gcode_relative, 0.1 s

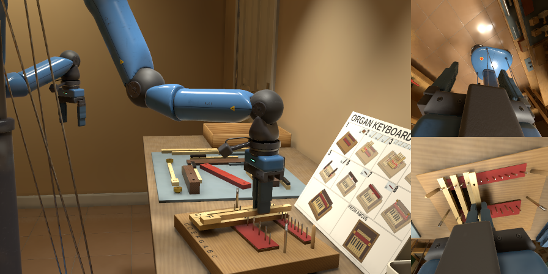R 123 -703 935, 0 -1 -100, -55 -84 1, 11. L 344 216 986, 0 0 -100, 0 -100 0, 94. Base. Camera -739 -1146 1300, 80 56 -21, 57 -82 2

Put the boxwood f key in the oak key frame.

T1 G91 G1 X0.1 Y-0.1 Z-2.5 A0.0 B0.0 C0.0 S0.4
